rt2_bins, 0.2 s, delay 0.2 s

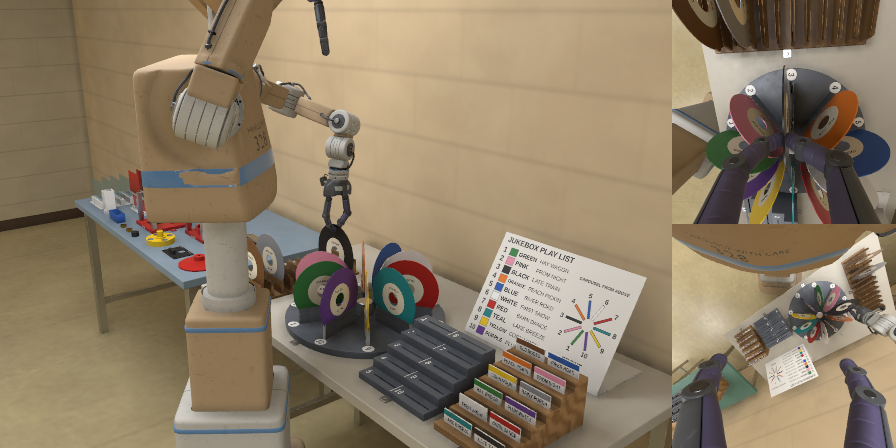R 238 57 790, 14 0 -99, 0 100 0, 126, tips 0 -74 146, 0 74 147. L 261 431 251, -6 -4 -100, 81 58 -8, 0, tips 0 7 145, 0 -5 146. Base. Camera 237 -1470 880, 1 95 -31, 100 -2 -1

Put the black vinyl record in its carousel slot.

0 127 128 128 128 128 128 0 128 128 128 128 128 128 128 128 128 128 128 128 255 128 128 128 128 128 128 128 128 128
